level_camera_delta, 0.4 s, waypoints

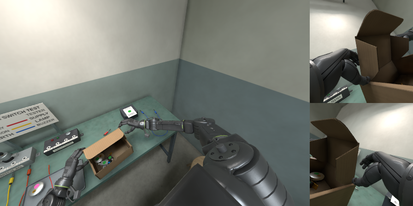R -202 554 400, -78 60 -16, -62 -75 22, 43, tips 16 15 105, 17 73 106, 3 67 105, -11 63 102, -23 64 92. L -363 571 248, 22 52 82, 14 82 -56, 45, tips 13 -12 105, 18 -70 105, 3 -69 105, -11 -70 102, -23 -71 92. Base. Camera 1504, 0 64 77, 100 0 0

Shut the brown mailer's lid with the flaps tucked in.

R509441507495520481533t497482500i500514499m500515500r500520500l500518497 L500504500500500500516t494517498i500501500m500500500r500501500l500500500 B500500500
